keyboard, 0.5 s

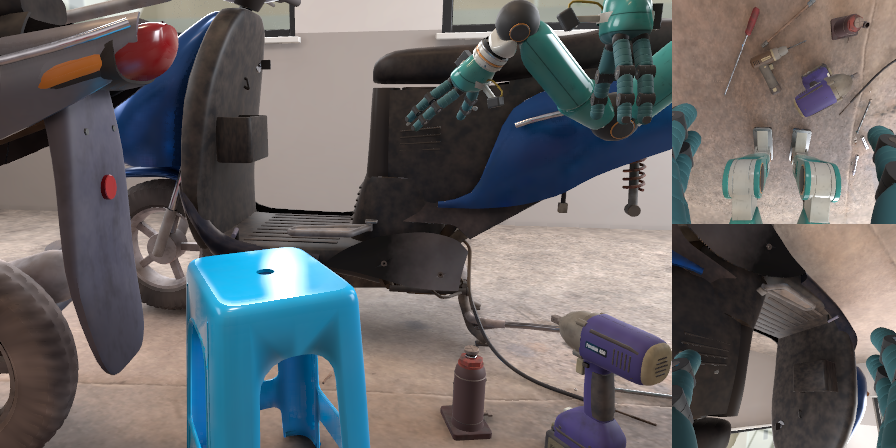R 210 38 1101, -43 69 58, -77 6 -64, 126, tips 0 -75 146, 12 74 147, -12 74 147. L 373 18 731, 0 100 0, 16 0 99, 126, tips 0 75 145, 12 -74 147, -12 -74 147. Camera 666, 0 23 97, 100 0 0

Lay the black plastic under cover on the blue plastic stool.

R> d41 f85 w43 e34 j13
